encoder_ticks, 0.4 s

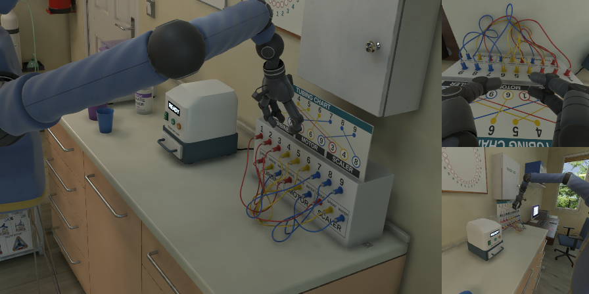R joints 130 43 -119 101 -71 15 46, 848 -291 1198, 30 6 -95, -19 98 0, 49, tips 0 -36 162, 15 36 166, -15 35 166. Torso joints 685. Base. Camera 79 -1747 1909, 33 84 -44, 94 -34 5
3522,2540,698,3197,1238,2214,2567,49,0,-36,162,15,36,166,-15,35,166,685,0,0,2048

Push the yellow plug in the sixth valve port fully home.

3585,2530,644,3217,1198,2319,2559,60,0,-43,168,15,41,169,-15,40,169,685,0,0,2048
